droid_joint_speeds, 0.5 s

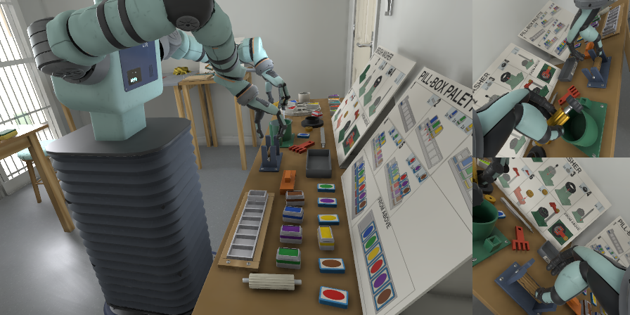R joints 108 29 -108 110 -150 79 -84, 461 8 88, -1 -1 -100, 100 0 -1, 35, tips 13 16 105, 17 63 105, 3 63 106. L joints 42 66 -36 126 77 -79 55, 459 199 123, 0 0 -100, -87 49 0, 17, tips 13 -24 104, 18 -54 106, 3 -55 105. Torso joints 240. Base. Camera 586 -770 386, -26 87 -42, 97 24 -11

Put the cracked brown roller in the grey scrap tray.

[-0.18, -0.15, -0.10, -0.16, -0.19, -0.04, 0.13, 0.57, 0.000, 0.000, 0.000, 0.000, 0.000, 0.000, 0.000, 0.000, 0.000, -0.05, 0.05, 0.04, -0.01, 0.02, 0.07, -0.09, 0.97, 0.000, 0.000, 0.000, 0.000, 0.000, 0.000, 0.000, 0.000, 0.000, 0.000, 0.000, 0.000, 0.000]
